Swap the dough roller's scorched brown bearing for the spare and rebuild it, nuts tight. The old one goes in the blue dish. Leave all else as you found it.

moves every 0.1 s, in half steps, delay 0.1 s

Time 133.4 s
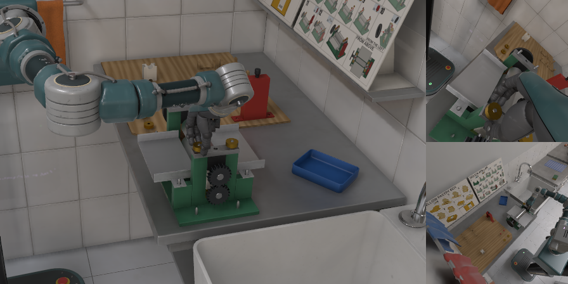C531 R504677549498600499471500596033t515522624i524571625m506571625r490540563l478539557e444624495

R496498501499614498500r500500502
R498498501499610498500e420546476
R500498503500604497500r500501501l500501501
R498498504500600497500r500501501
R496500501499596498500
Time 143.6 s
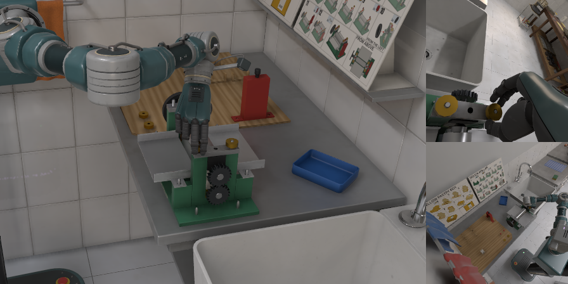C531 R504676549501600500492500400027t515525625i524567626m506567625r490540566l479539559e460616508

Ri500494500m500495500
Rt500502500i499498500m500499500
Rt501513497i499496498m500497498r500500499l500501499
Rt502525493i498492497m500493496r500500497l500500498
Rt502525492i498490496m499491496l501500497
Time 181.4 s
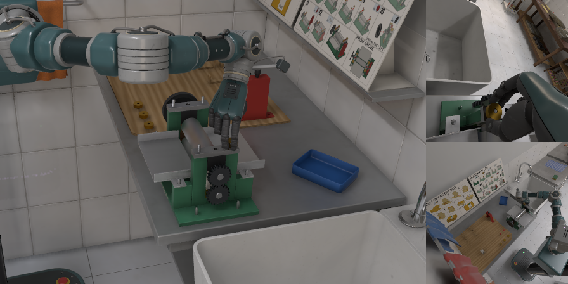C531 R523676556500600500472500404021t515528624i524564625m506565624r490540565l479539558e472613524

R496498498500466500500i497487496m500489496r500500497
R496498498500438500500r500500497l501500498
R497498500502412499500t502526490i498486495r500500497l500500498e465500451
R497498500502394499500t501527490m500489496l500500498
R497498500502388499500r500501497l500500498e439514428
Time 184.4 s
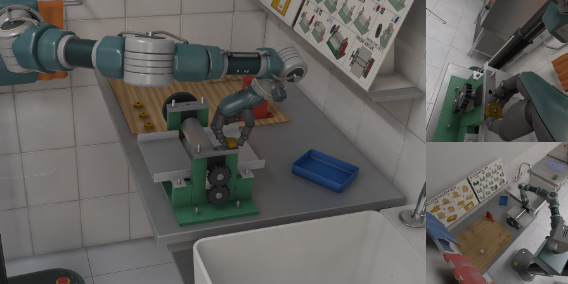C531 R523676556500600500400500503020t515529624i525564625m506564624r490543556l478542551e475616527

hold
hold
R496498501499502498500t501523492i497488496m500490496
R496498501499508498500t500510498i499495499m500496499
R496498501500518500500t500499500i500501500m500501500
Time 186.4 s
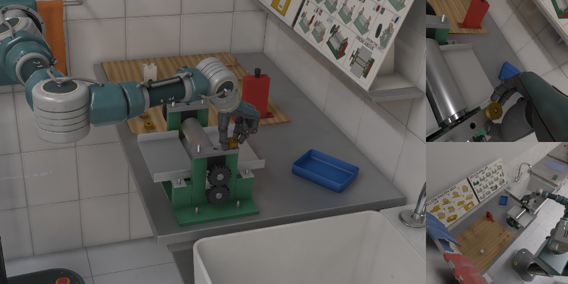C531 R523676555499600500570501572033t515522624i524571625m506571625r490540566l479538558e439627492

R497498502500588500500l500500501
R498498501499592498500
R498498501499598498500
R498498501500604500500e558468536
R498500501498610501500
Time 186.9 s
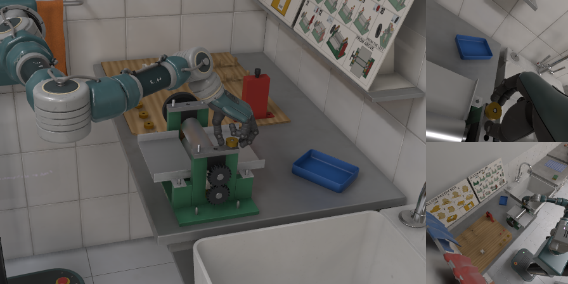C531 R523676555500600501600500499033t515522624i524571625m506571625r490540566l478539560e441626493

R498498501497612500500e583454562
R498500501498614501500
R497498500497616502500e581458581
R496500501497616502500
R496496501497616502500e563478578
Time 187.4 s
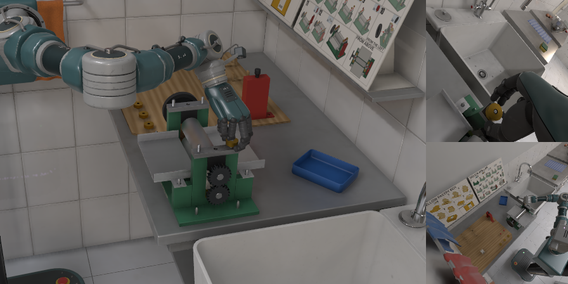C531 R523676555501600501555501416033t515522624i524571625m506571625r490540566l478539560e461616509

R494498502500616503500
R494498502498598501500e539492556
R496500501498556501500
R496496501
hold
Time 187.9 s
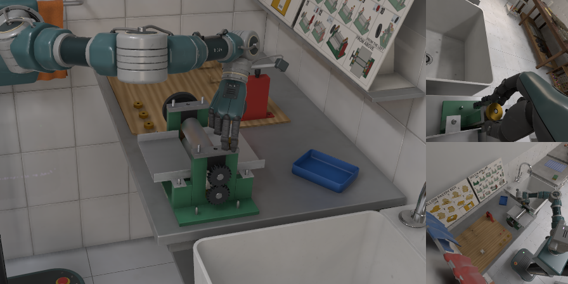C531 R523676555501600500473500404033t515522624i524571625m506571625r490540566l478539560e472612523

hold
hold
Rt500502500i500498500m500499500
Rt500505500i500495500m500496500
Ri500495500
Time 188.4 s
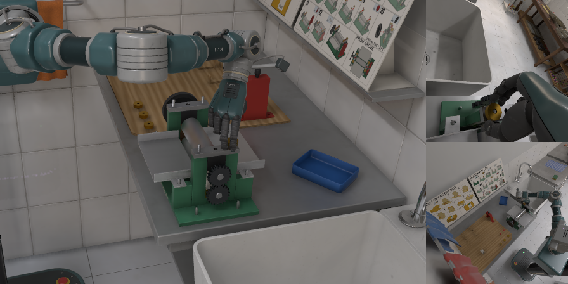C531 R522676555501600500473500404033t515523624i524570625m506571625r490540566l478539560e472612523

Rt500505500i500494500m500496500
Rt500499500i500494500m500496500
Ri500497500m500496501
Ri500500499m500496501
Rm500495500
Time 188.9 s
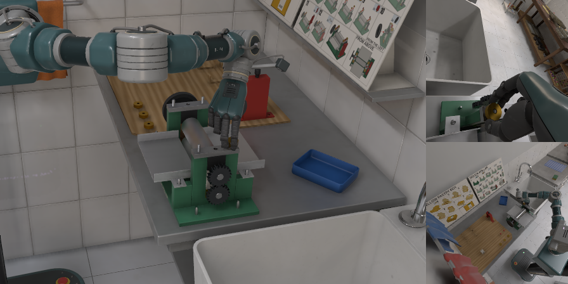C531 R522676555500600500473500404025t515524625i524564626m506564625r490540566l478539560e472612523

Rm500494500
Rt501509498i499495499m500496498r500500499l500500499
Rt501515497i499492499m500494497r500500497l501500497
Rt502520495i498490498m500491495
Rt502520494i498490497m500490495r500500497l501501497
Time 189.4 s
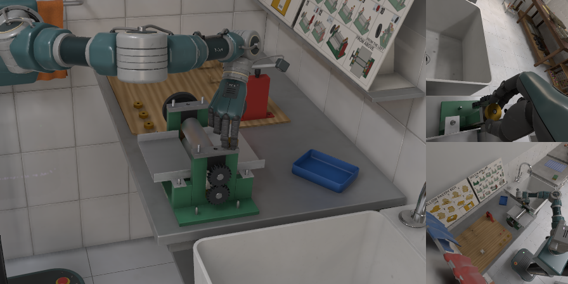C531 R522676555500600500473500404021t515526624i524563625m506562626r490540564l479539558e472612523

R498500501500480500500r500500497l501501497
R498498501500452500500r500500497
R498498501500422500500t502522493i499488496m499489495r500500497l500500498
R498498501502402499500r500500497l500500498e457502442
R498498501503390500500t502520494i499489496m500490495l500500498
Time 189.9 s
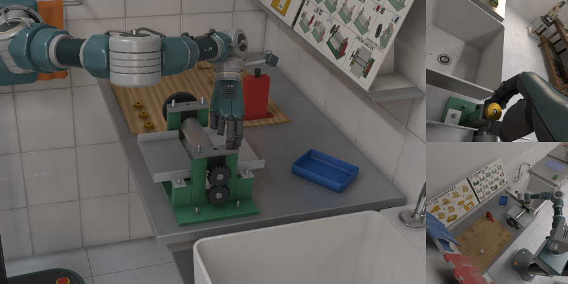C531 R523676555500600500512500401020t515527624i524563625m506562625r490540560l479540554e469612519

R500498503500388500500t503523493i498488496m500489495r500501497l500501498
R498498504500388500500t503526491i498487495m500488494e427528425
R498498504502388499500t503527490i497486495
R497498502502388499500t503525492i498488496m499489495r499501499l500501499
R495498504502388499500t503527490i497486495m499487494
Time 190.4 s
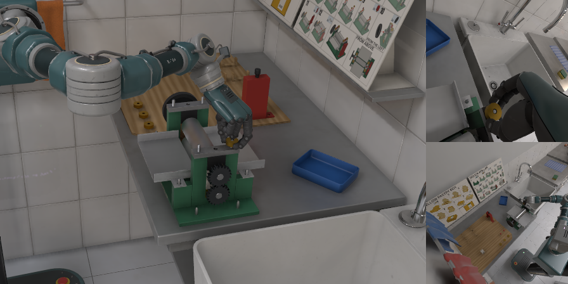C531 R523676555500600500589500455020t515527624i524563625m506561625r490541557l479541552e453618501

R495498504502394499500r500502499
R495498504502402499500t503527491
R495498504502408499500t503526491i498485495
R495498504502410499500
R497498502501412502500
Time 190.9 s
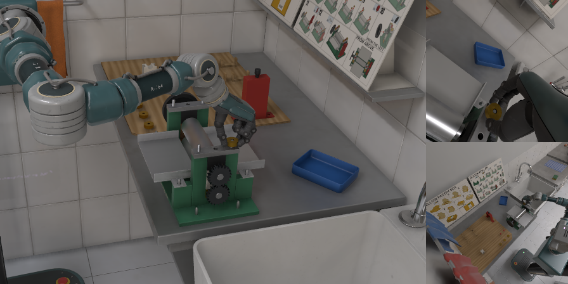C531 R523676555500600500591500541020t515527624i523563625m505561625r490543556l478542551e438627492

R497498502501414502500
R496498501500412500500
R496498501500408500500
R496498501500398500500t502526491m500488495r499501500
R496498501500390500500e576470552
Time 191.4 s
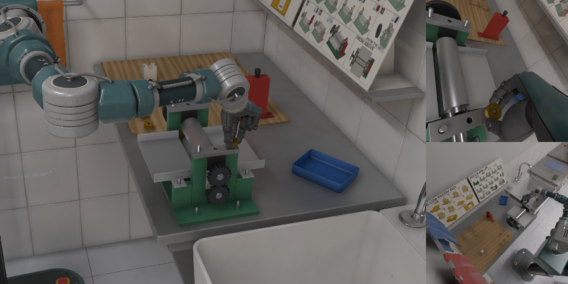C531 R523676555500600500535500594020t515527624i523563625m505561625r490543556l478542551e443625494

R496498501500388500500
R496498501500388500500
R496498501500388500500e581486579
R496498501500386500500
R496498501500386500500t502524492m500488495e568486584
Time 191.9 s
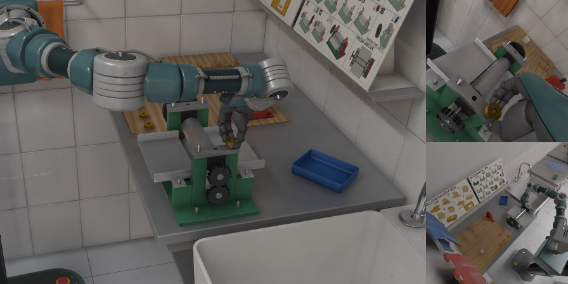C531 R523676556500600500441500581020t515528624i523563625m506562625r490543556l478542551e463619510

R496500501500388500500e557482580
R497498500497388500500t503526491i498484494
R497496500497404500500
R497492500498446501500m500487494
R497492500500482500500
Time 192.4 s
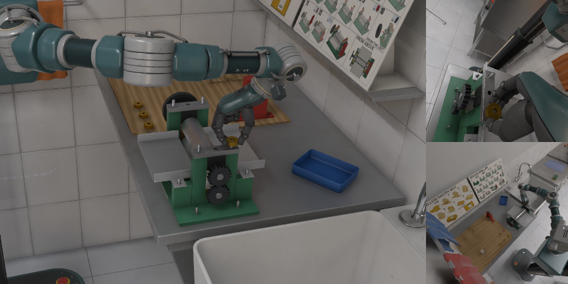C531 R522675556500600500400500502020t514528624i524563625m506562626r490543556l478542551e475616526

R497494500t503524492i497486495m499488495
Rt502519494i498488496m499491496r500500499
Rt503522493i498487495m499489495
Rt502518495i498488496m500492496
R497490502t503517495i498489496
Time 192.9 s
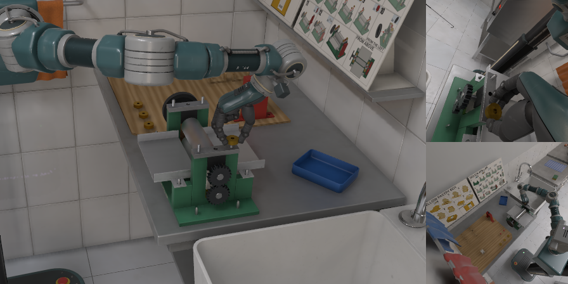C531 R522674556500600500400500500020t514527624i524563625m505562626r490543556l478542551e475615527

R498472501t503518495m500492497e503478510
R491458515t503517496e497466510
R475462542499506498500t502513497i499491497m500494498e496470505
R455476573500508500500t502513497i499492498m500496499e498480504
R447488592500510500500
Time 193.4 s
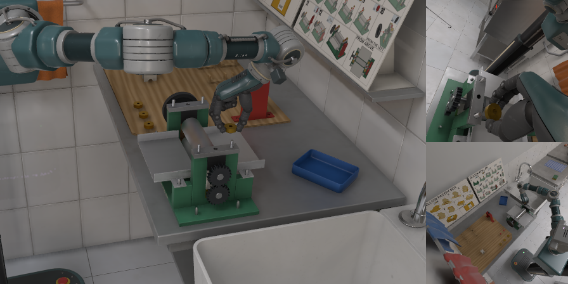C531 R520668561500600500400500502021t514526624i524562625m506561625r490543556l478542551e474610528

R445496599500512500500t502515496i498491498m500495498
R445500601500512500500t502517496i498490497m500493497e508496517
R445502601501512502500t502517495e510494523
R445500601501512502500e511492527
R445500601502514499500e512492529
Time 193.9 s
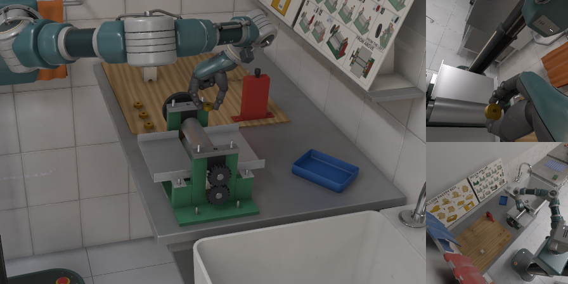C531 R507667586500600499401500511021t514526624i524563625m506562626r490543556l478542551e475607531

R443500600502514499500e513492533
R442500601503512500500e515494539
R443504603503512500500e516492546
R445506601502512499500e518504546
R445508601500512500500e520520545
